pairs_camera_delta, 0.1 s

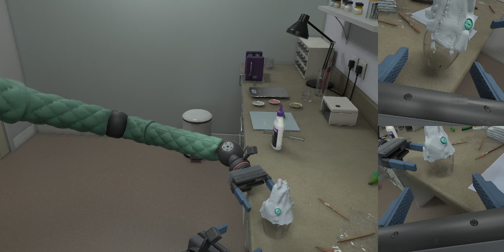R 120 277 765, 73 -10 68, 67 31 -67, 96. L 217 221 926, 38 61 -69, -92 17 -35, 100. Camera 650, 0 -90 -43

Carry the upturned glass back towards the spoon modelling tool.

R: position x=+0 y=+0 z=+0 rotation rx=+0.0 ry=+0.1 rz=+0.0 | L: position x=+2 y=+4 z=-5 rotation rx=+0.0 ry=+0.2 rz=-0.4 grip=-6
